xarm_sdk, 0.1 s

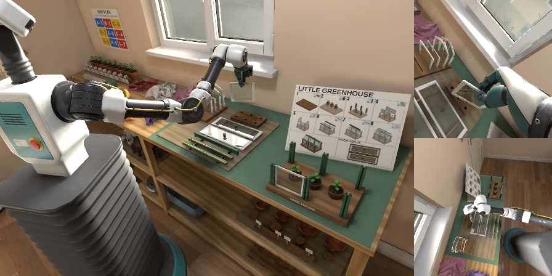R 611 -532 1026, 11 0 -99, 99 -3 11, 0, tips 15 40 124, 23 53 126, 6 53 125, -10 42 56, -22 42 51. Base. Camera -541 -736 1555, 77 28 -58, 26 -96 -13
arm.set_servo_cartesian([611.4, -531.6, 1026.4, 173.5, 0.0, 88.3])
arm.set_gripper_position(0)
arm.move_thumb(14.7, 39.8, 123.7)
arm.move_index(23.3, 53.0, 125.5)
arm.move_middle(5.9, 53.2, 124.9)
arm.move_ring(-10.0, 42.5, 56.1)
arm.move_little(-21.8, 41.7, 50.7)
base.move(0.0, 0.0, 0.0)

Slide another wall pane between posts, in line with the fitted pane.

arm.set_servo_cartesian([610.9, -532.0, 1026.5, 173.4, -0.1, 88.4])
arm.move_thumb(16.8, 52.8, 118.9)
arm.move_index(22.3, 46.6, 122.3)
arm.move_middle(5.6, 47.2, 122.0)
arm.move_ring(-10.1, 42.7, 55.8)
arm.move_little(-21.4, 41.7, 50.6)
base.move(-21.6, -21.1, -3.1)
